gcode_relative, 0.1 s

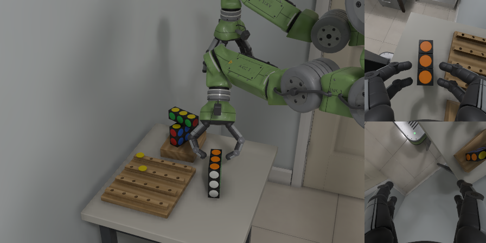R 460 -261 966, 0 0 -100, 65 76 0, 126, tips 18 -74 147, 18 74 147, -18 74 147, -18 -74 147. L 401 74 854, -13 55 -83, 97 22 0, 50, tips 18 33 133, 18 -33 133, -18 -33 133, -18 33 133. Base. Camera 156 949 1518, 31 -80 -52, -94 -35 -2

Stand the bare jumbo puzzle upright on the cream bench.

T2 G91 G1 X-1.6 Y5.5 Z-8.6 A0.0 B0.0 C0.0 S44.6
T2 M100 (index) 0.0 1.5 0.2
T2 M100 (middle) 0.0 1.5 0.2
T2 M100 (ring) 0.0 -1.5 0.2
